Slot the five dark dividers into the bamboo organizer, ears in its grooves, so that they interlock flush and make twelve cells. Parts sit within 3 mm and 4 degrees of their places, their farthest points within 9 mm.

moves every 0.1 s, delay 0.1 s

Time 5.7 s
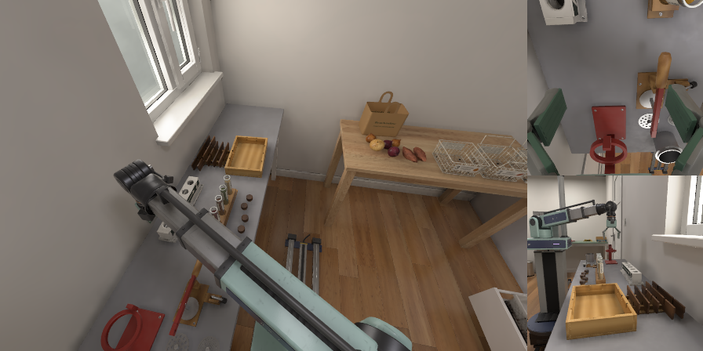C547 R418656339500600500598500482096e438603324 E510547

hold
B502500500
B508500500
B517500500
B527500500
B535500500
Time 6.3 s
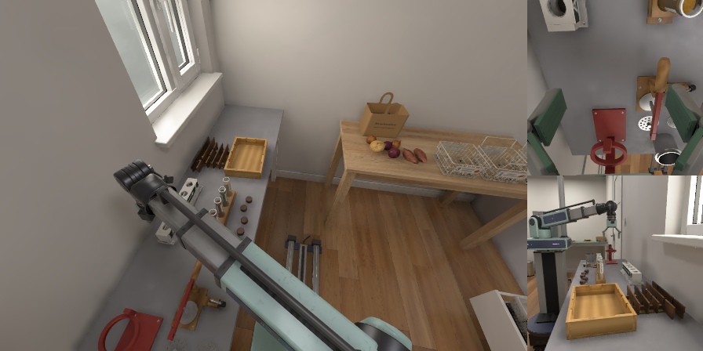C547 R418656339500600500598500482096e438603325 E510547

B542500500
B549500499
B556500499
B562500500
B566500500
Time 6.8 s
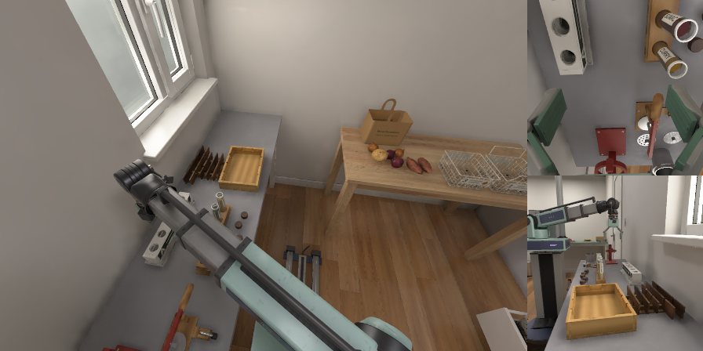C547 R418656339500600500598500482096e438603324 E510547

B569500500
B572500499
B574500499
B574500499
B574500500
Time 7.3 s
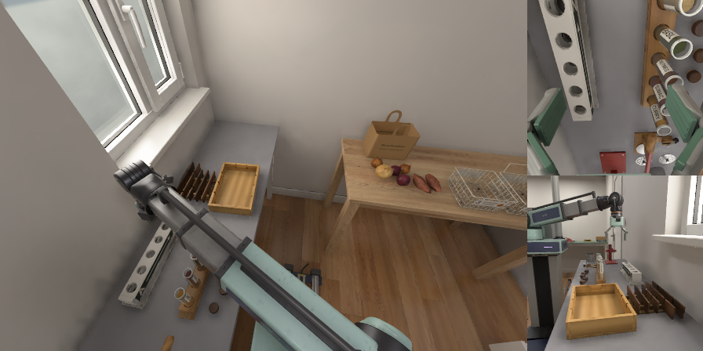C547 R418656339500600500598500482096e437603320 E510547

B572500500
B569500500
B565501500
B560501500
B555500499
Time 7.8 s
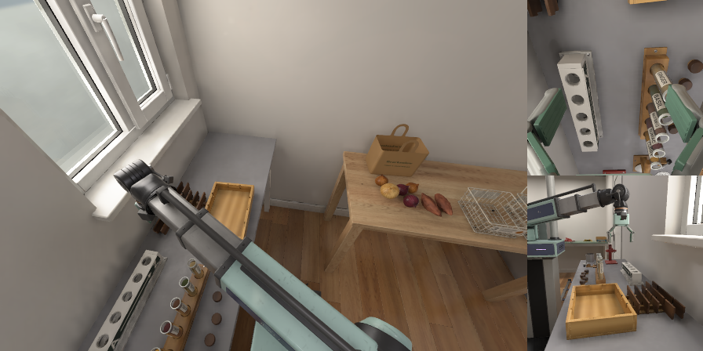C547 R418656339500600500598500482096e438603324 E510547

B549499499
B542500500
B533501500
B525500500
B516500500
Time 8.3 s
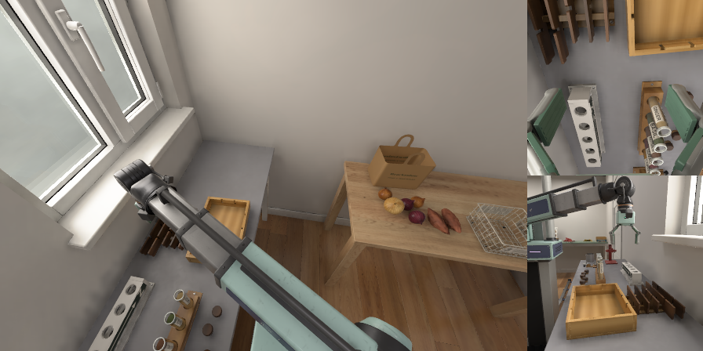C547 R418656339500600500598500482096e438603323 E510547

B508500500
hold
hold
hold
hold
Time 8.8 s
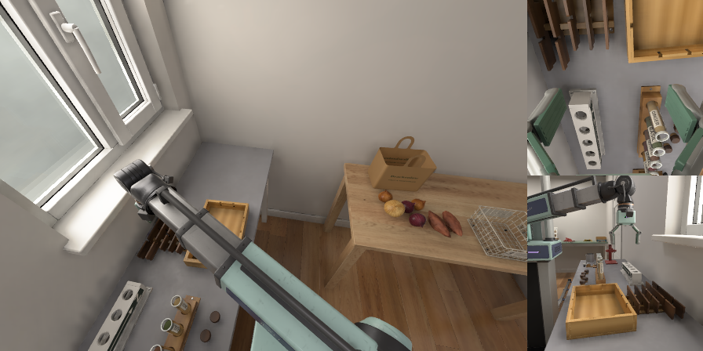C547 R418656339500600500598500482096e438603324 E510547

hold
E501500
E514504
E541512
E574522
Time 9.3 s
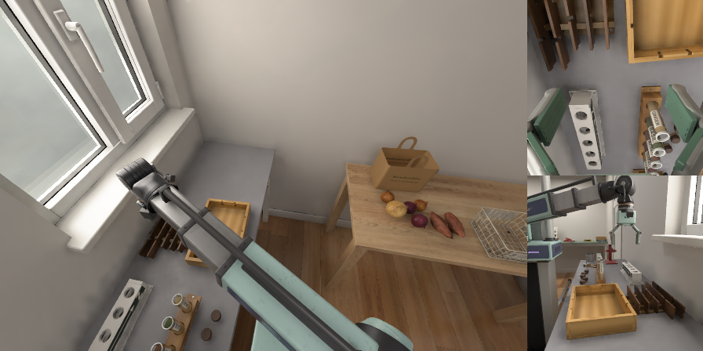C548 R424656343500600500597500478096e442603327 E513548

E600529
E608531
E595527
E564519
hold
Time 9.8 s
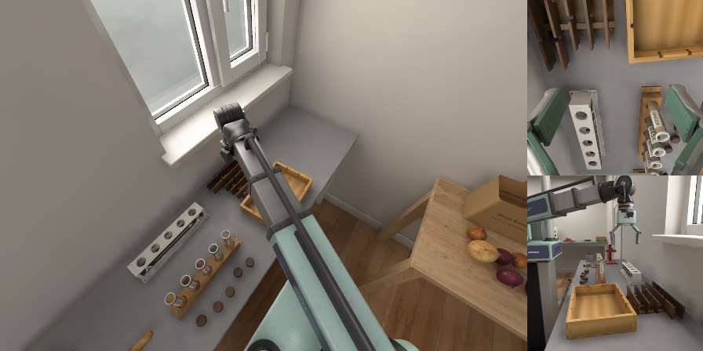C556 R485653367500600500576500435096e495600345 E541556

hold
hold
hold
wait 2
R494506500
R486514501
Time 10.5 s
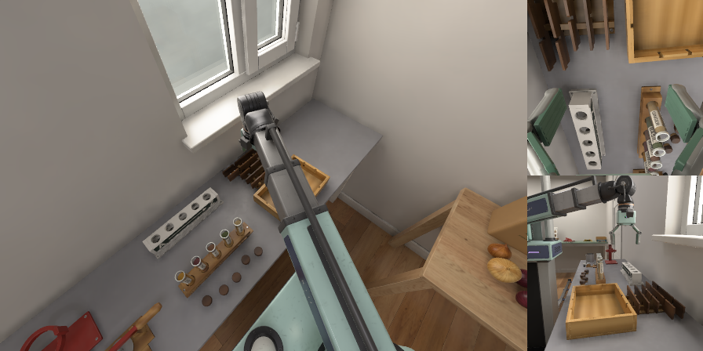C557 R492653368500600500573500431096e500600345 E544557

R476524501500499500500
R470529501
R471528500
R477523500
R486514500
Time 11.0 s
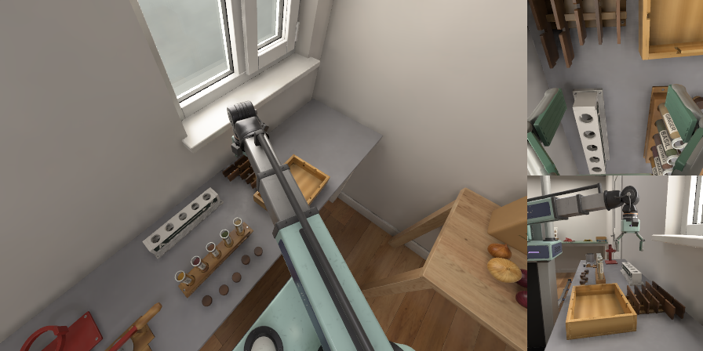C557 R483662368500600500573500432096e492608346 E544557

hold
R498501500
hold
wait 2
R503507507500499500490
R506514516500500500468
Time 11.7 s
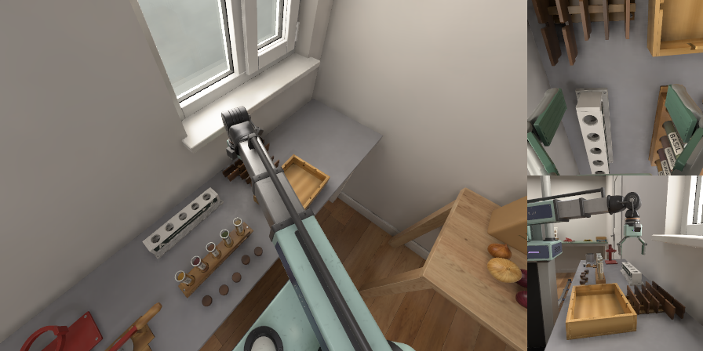C557 R479665368500600500573500432096e489611346 E544557

R511526529
R514534539500501500460
R516540545500500500476
R517542548500500500477
R516540545
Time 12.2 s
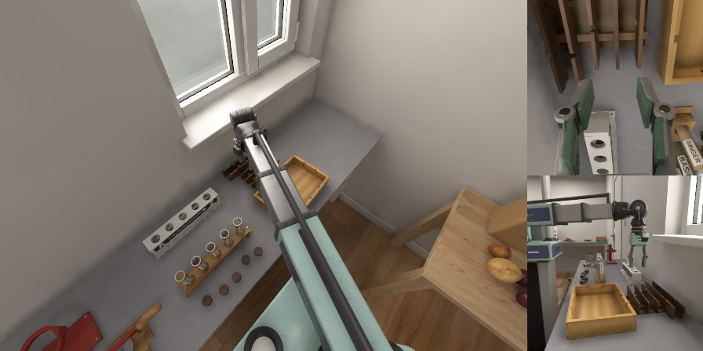C557 R483676381500600500573500432042e492620357 E544557

R515537540500501500489
R511530529
R507523518
R503514508
hold
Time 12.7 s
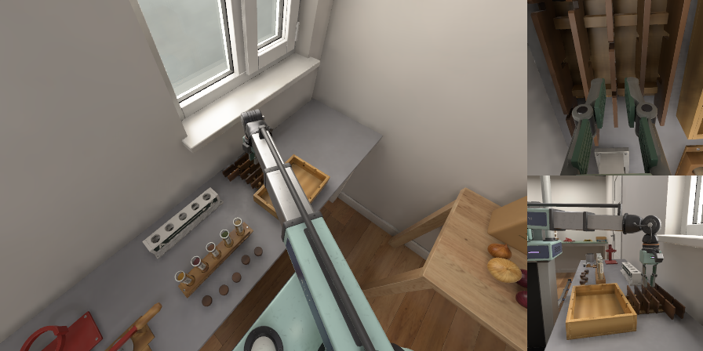C557 R489691396500600499573500431020e497633373 E544557

hold
hold
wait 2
R500508500
R500517500
R500526500
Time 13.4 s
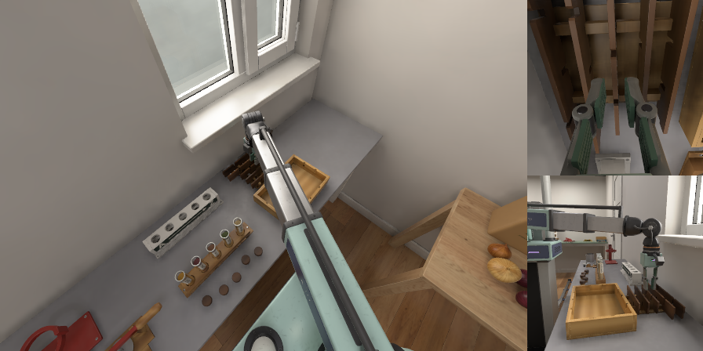C557 R489693397500600500573500431020e497635373 E544557

R500528500
R500525500
R500519500
R500512500
hold
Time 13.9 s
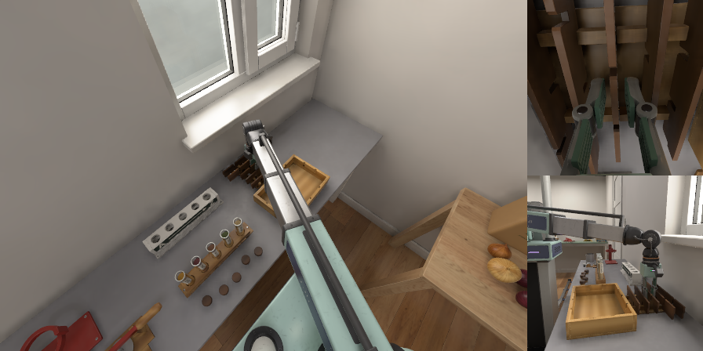C557 R489704397500600500573500431020e497645373 E544557

hold
R500500500500500500480
hold
hold
hold
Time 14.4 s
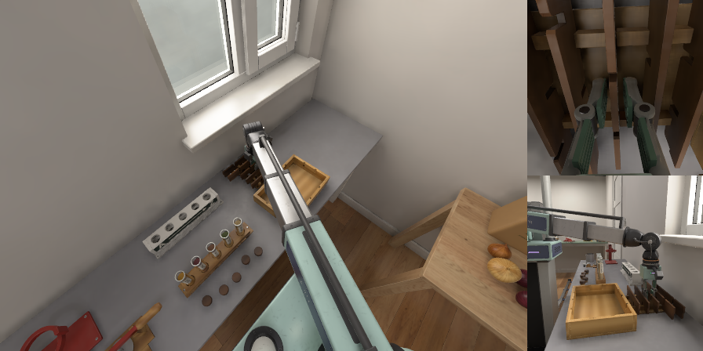C557 R489705397500600500573500431009e497645374 E544557

hold
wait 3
R500491500
R500481500
R500466500
R501458499500499500500
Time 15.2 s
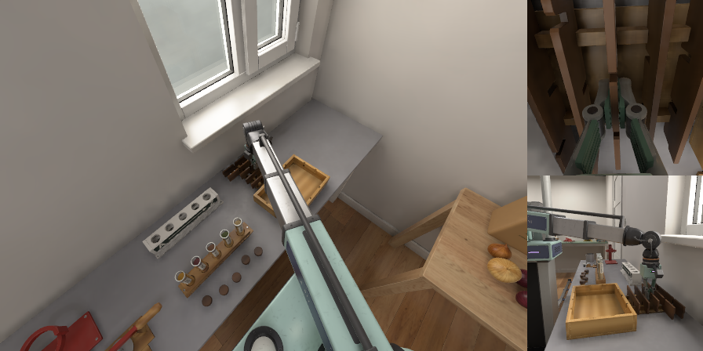C557 R489703397500600500573500431005e497643373 E544557

R505458497500495500500
R511465492500488500500
R519478486500479500500
R527489480500470500500
R533496476500464500500
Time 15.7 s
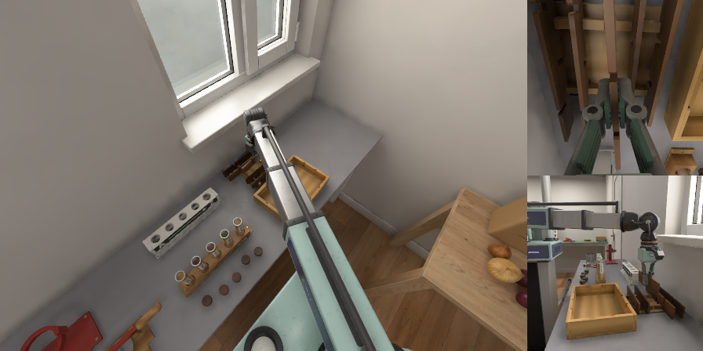C557 R493687394500600500583500444005e502629369 E544557

R536498474500461500500
R536499473500460500500
R536500472500459499500
R537500473500459499500
R537500473500459499500
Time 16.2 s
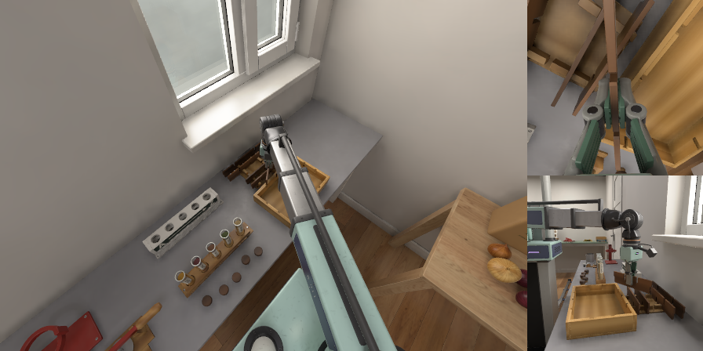C557 R509686382500600500600500499005e516628357 E544557

R537499473500459500500
R536499473500459500500
R536499474500460500500
R534500475500463499500
R528504480500469499500
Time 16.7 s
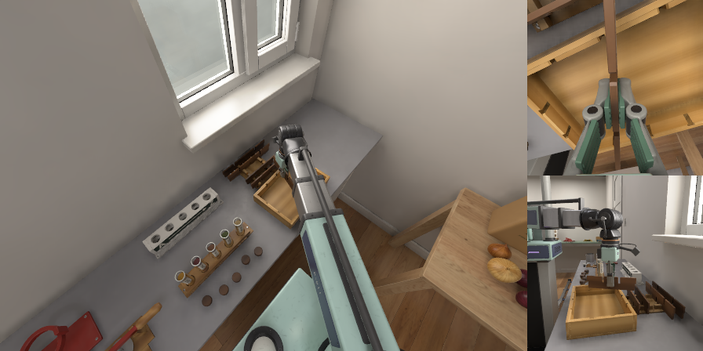C557 R523686372500600500586500552005e527628347 E544557

R520507485499477499500
R511510492499486500500
R505510496
R502509499
R500508500
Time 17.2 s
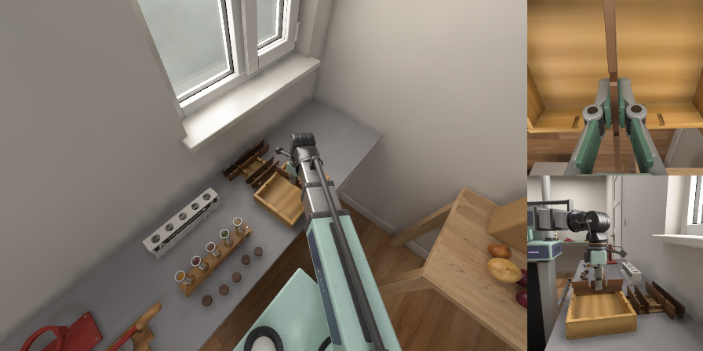C557 R531689366500600499564500577005e534631341 E544557

R500505500
hold
hold
hold
R500501500
R500503500
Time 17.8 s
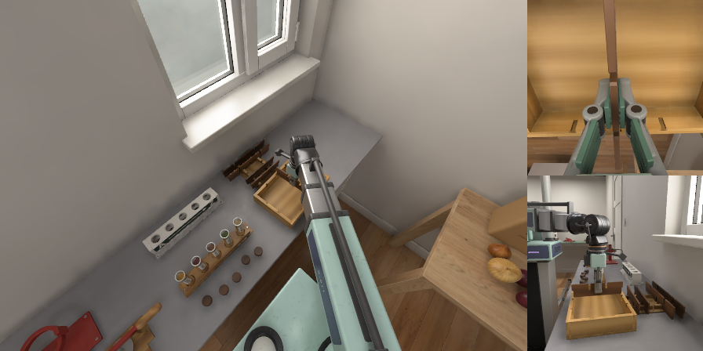C557 R531691366500600499565500576005e534632341 E544557

R500506500
R500507500
R500507500
R500507500
R500507500
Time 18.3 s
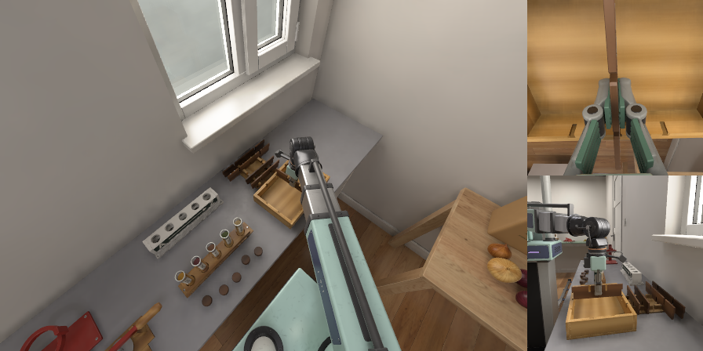C557 R531693366500600499565500576005e534634341 E544557

R500506500
R500506500
R500507500
R500508500
R500508500
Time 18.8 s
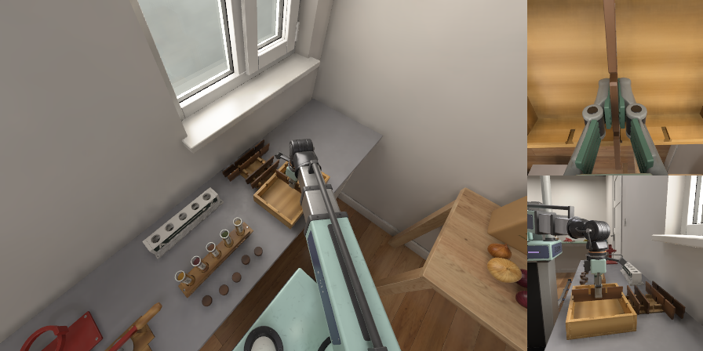C557 R531696366500600499565500576005e534636342 E544557

R500508500
R500508500
R500508500
R500508500
R500507500
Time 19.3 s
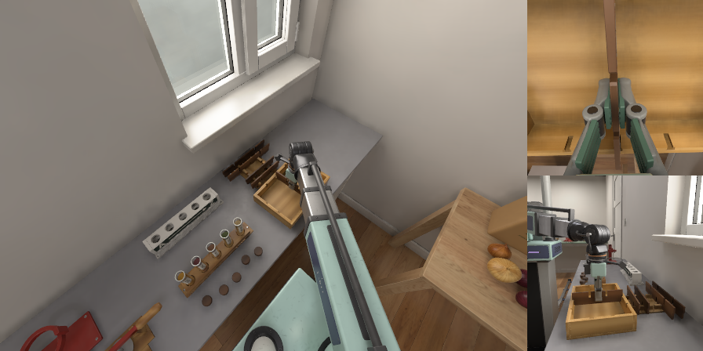C557 R531699366500600499565500576005e534639342 E544557

R500507500
R500507500
R500508500
R500508500
R500508500
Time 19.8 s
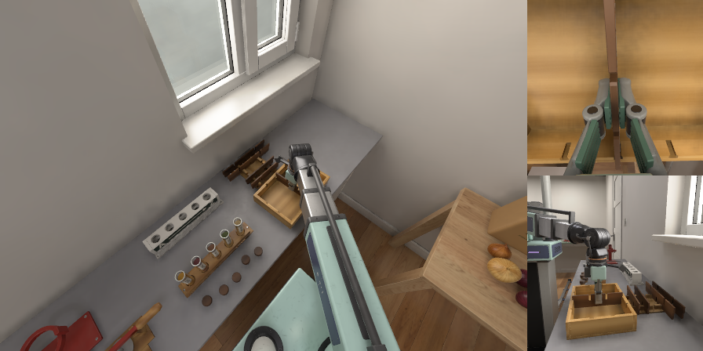C557 R532702366500600499565500576005e534641342 E544557

R500507500
R500507500
R500507500
R500508500
R500507500
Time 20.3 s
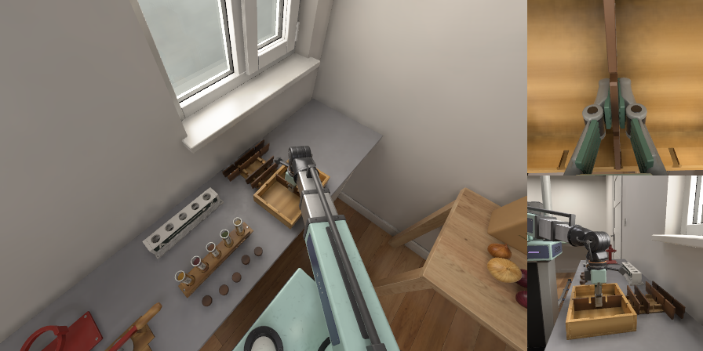C557 R532705366500600499565500576005e534644342 E544557

hold
hold
R500500501
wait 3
R500501500500500500514
hold
hold
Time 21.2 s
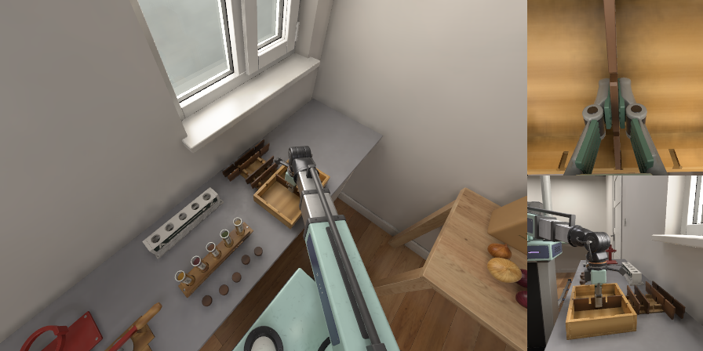C557 R531705366500600499565500576005e534644342 E544557

R500500500
R500499500
R500493500
R500484499
R500469499
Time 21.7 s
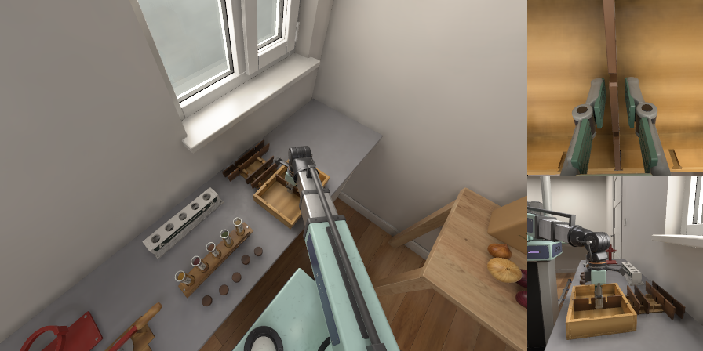C557 R531705366500600499565500576020e534643342 E544557

R499458500
R494458504501505500500
R487466508501511500500
R476480515500521500500
R466492522500530500500
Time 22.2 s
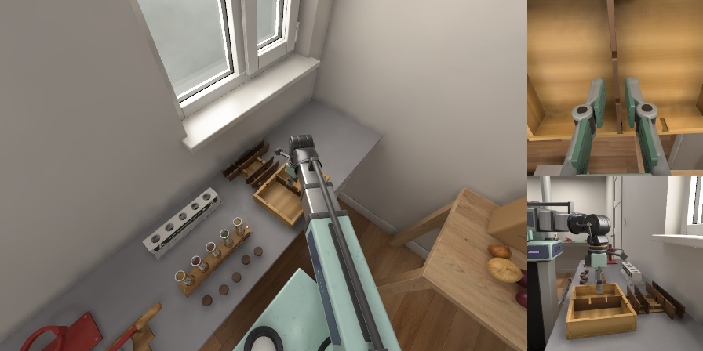C557 R530689367500600500568500573020e533631342 E544557

R459500527500537500500
R456503529500540500500
R455504529500541500500
R454504530500541501500
R454504530500541501500
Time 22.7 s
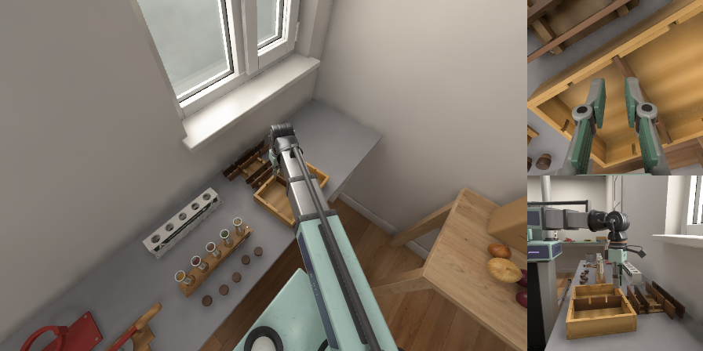C557 R511688379501600500597499524020e515630356 E544557

R454503530500541501500
R454503529500541500500
R455503529500541500500
R456504528500540500500
R459504527500538500500
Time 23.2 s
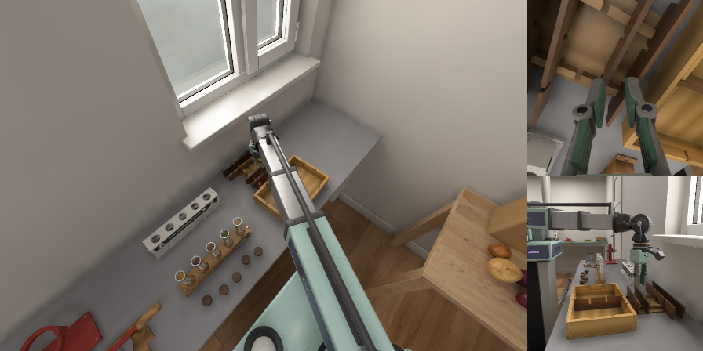C557 R491689392500600500593499464020e497631369 E544557

R466507522501531500500
R476509516501523500500
R486508509501513501500
R494505504500506501500
hold
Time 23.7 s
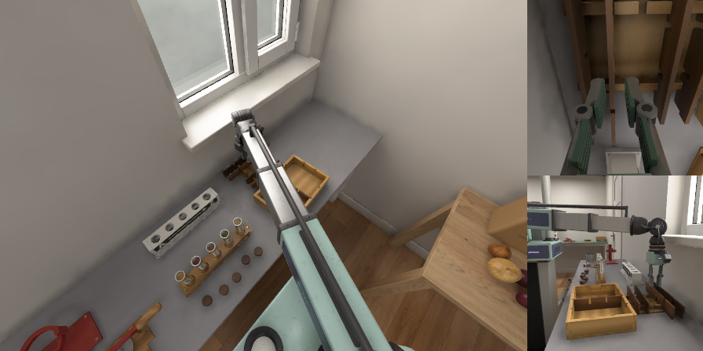C557 R480692399501600500574500432020e488634376 E544557

hold
hold
R501508500
R501517500
R500526500
R500528500
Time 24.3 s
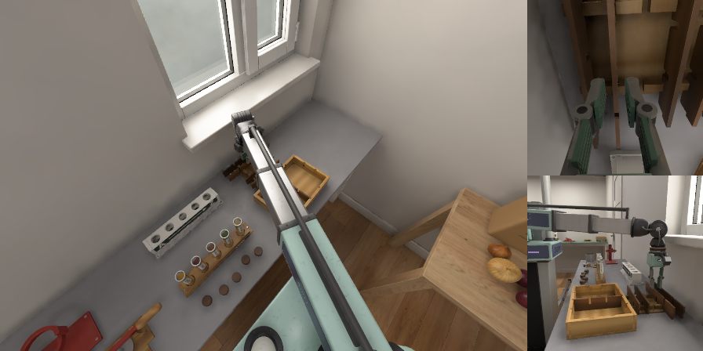C557 R479695399500600500573500431020e488636376 E544557

R500525500
R500519500
R500512500
hold
hold
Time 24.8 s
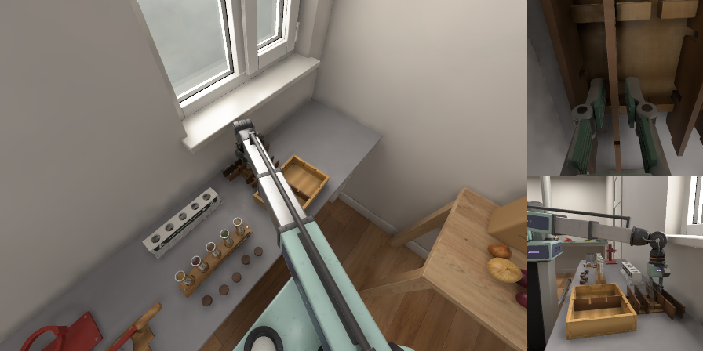C557 R479705399500600500573500431020e488645376 E544557

R500500500500500500480
hold
hold
hold
hold
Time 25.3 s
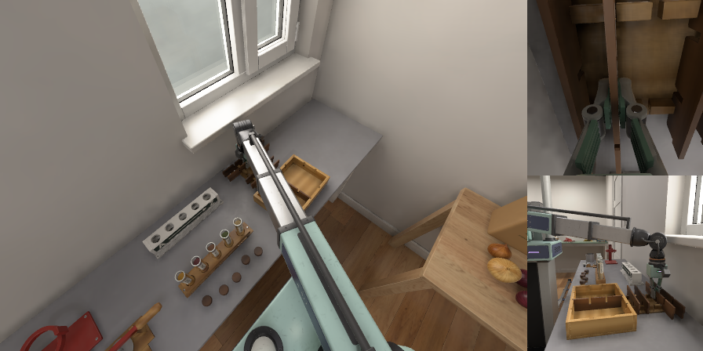C557 R479705399500600500573500431005e488645376 E544557

hold
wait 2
R500490500
R500480500
R500464500
R501456499
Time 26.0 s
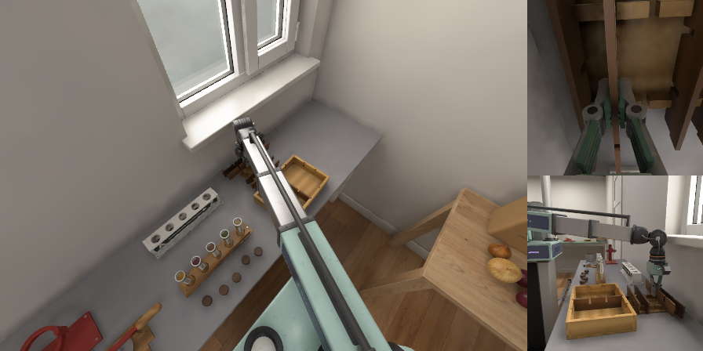C557 R479700399500600500573500431005e488640376 E544557

R507457495
R515465488
R529479477500499500500
R541490468
R551497461500498500500
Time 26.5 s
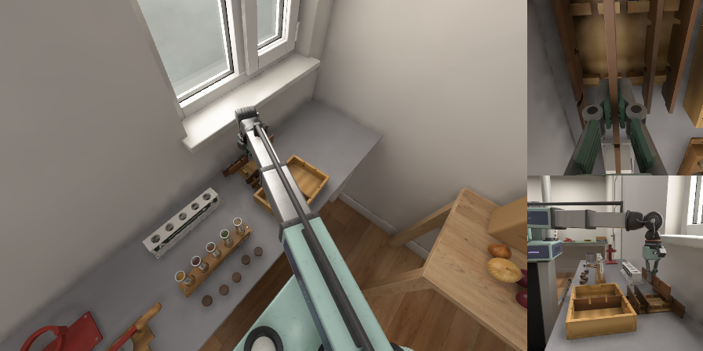C557 R488686393500600500573500432005e496628369 E544557

R555499458
R556500457
R556500456500499499500
R556500456500498499500
R556499457
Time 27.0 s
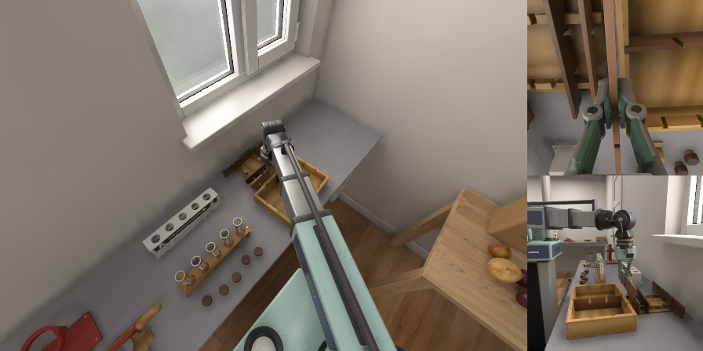C557 R509686376500600500574500433005e513628354 E544557

R555499458500498500500
R552500460
R542503466
R531506475499499499500
R518509486
